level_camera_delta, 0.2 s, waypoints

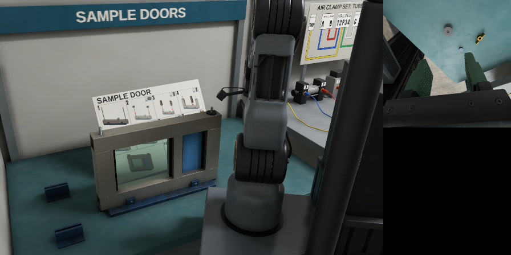R 202 478 1002, -1 100 -1, -5 1 100, 53. Base. Camera 1453, 1 44 90, 100 -3 0

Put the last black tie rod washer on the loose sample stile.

R520610500500503499500 B501500500
